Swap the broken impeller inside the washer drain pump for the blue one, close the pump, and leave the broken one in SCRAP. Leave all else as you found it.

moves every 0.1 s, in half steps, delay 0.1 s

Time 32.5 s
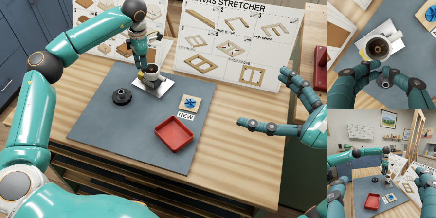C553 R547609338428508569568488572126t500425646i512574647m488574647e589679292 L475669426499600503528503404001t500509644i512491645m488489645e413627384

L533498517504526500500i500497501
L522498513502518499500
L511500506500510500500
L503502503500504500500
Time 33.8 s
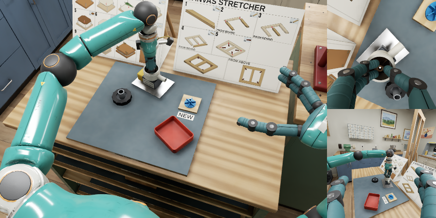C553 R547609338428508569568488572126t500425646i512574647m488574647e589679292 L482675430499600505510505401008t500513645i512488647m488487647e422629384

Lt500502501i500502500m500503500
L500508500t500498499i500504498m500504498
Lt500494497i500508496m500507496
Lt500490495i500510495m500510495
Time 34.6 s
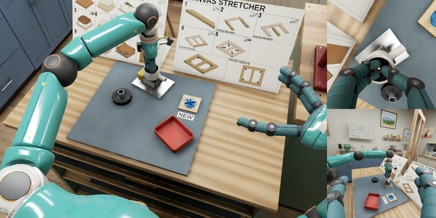C553 R547609337428508569568488572126t500425646i512574647m488574647e589679292 L482676429498600505528505404000t500507644i512490646m488491646e422630384

L503496501500404500500
L503494501503404501500
L501492502503412501500
L500488500500438500500
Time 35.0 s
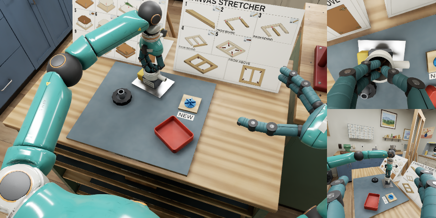C553 R547609338428508569568488572126t500425646i512574647m488574647e589679292 L483675430495600503583506444000t500508644i512490646m488491646e426629384

L499486498500466500500
L499490498500486500500
hold
hold
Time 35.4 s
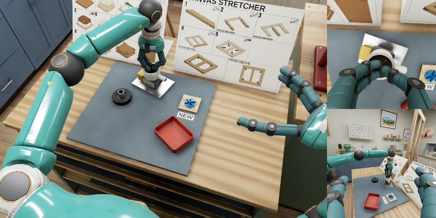C553 R547609338428508569568488572126t500425646i512574647m488574647e589679292 L482673430495600502594505465000t500508644i512491646m488491646e428628383

L499478498500518500500
L502460493500530500500t500492497i500508497m500508497
L508456476505526496500t500493497i500507497m500507497
L511470453508518493500
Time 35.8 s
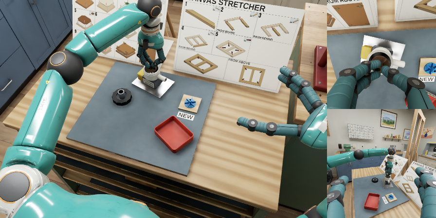C553 R547609337428508569568488572126t500425646i512574647m488574647e589679292 L483668429496600503588505454000t500508644i512491646m488491646e428626383

L515484430512516487500i500506498
L522498414515516483500t500494498e430492502
L525508404517518483500m500506498e437498499
L525516400517518483500
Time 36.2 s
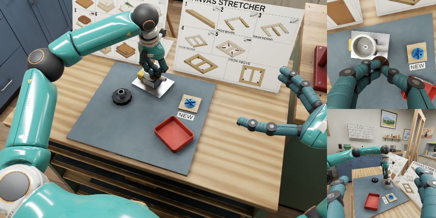C553 R547609338428508569568488572126t500425646i512574647m488574647e589679292 L487665413506599514582502443000t500508644i512490646m488491646e415624383

L526524402516518481500
L527524404516520481500
L524530402516520481500
L525530404516520481500
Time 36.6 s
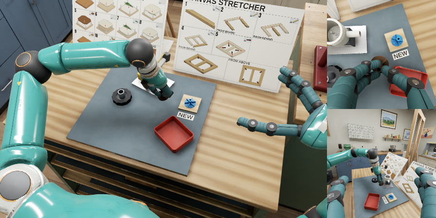C553 R547609338428508569568488572126t500425646i512574647m488574647e589679292 L492671392522594524574500433001t500508644i512490646m488491647e406626383

L525530406517520483500
L526528408517518483500
L521524423513516484500e520510503
L514516443509512490500
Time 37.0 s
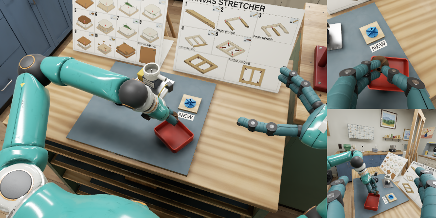C553 R547609338428508569568488572126t500425646i512574647m488574647e589679292 L498677372538587532564500423001t500508644i512490646m488491647e406629384

L507508469504506494500
hold
hold
hold
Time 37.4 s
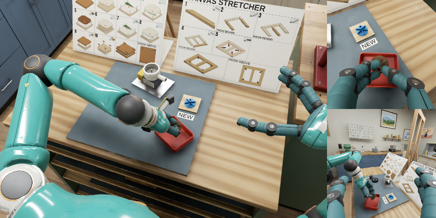C553 R547609338428508569568488572126t500425646i512574647m488574647e589679292 L499678367543584533561500421001t500508644i512490646m488491647e409630384

L499528498
L499552496
L499552496500502500500
L497538499i500505498
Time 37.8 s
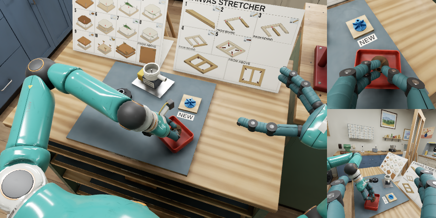C553 R547609338428508569568488572126t500425646i512574647m488574647e589679292 L499685366543584532561500420001t500508644i512490646m488491647e409634385

L498520501t500498498i500502498m500502498
Lt500506500i500496500m500495499
Lt500511501i500491500m500491500
Lt500512502i500491501m500490501
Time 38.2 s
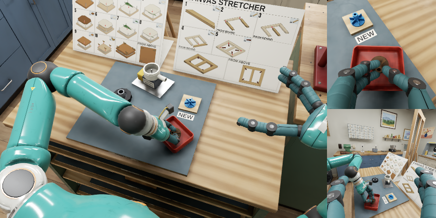C553 R547609337428508569568488572126t500425646i512574647m488574647e589679292 L499689366543584532560500420005t500511644i512489646m488489646e409637385

L500500500t500508501i500492501m500491501
Lt500503500i500494500
Lm500496500
Li500498500
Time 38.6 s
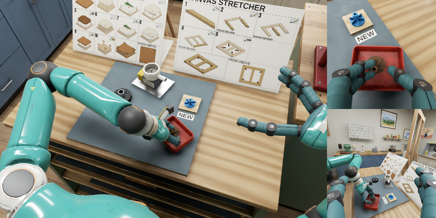C553 R547609338428508569568488572126t500425646i512574647m488574647e589679292 L499689366543584532560500420023t500520645i512479647m488480647e409637385

hold
Li500501500
Li500502500
Li500503500m500501500
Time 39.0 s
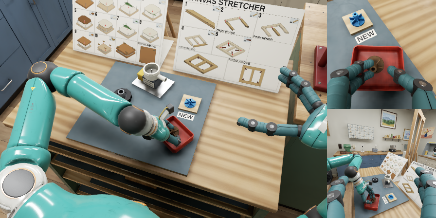C553 R547609338428508569568488572126t500425646i512574647m488574647e589679292 L499689366543584532560500420025t500520645i512478647m488478646e409637385

Li500503500
Li500503500
L500486500m500501501
L500466500m500501501
